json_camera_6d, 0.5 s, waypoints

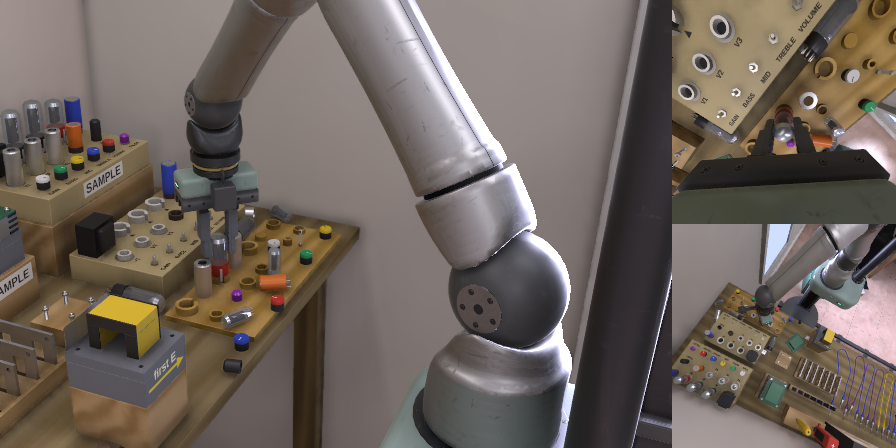R -173 32 1262, -3 90 44, 91 -15 37, 26. Camera 660, 3 -90 -44
{"arm": {"position": [-0.173, 0.032, 1.262], "rotation": [-0.403, -0.418, 0.814, 0.915, -0.152, 0.375], "gripper": 0.026}}

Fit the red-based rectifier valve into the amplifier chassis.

{"arm": {"position": [-0.230, -0.086, 1.295], "rotation": [-0.733, -0.322, 0.599, 0.679, -0.306, 0.667], "gripper": 0.000}}
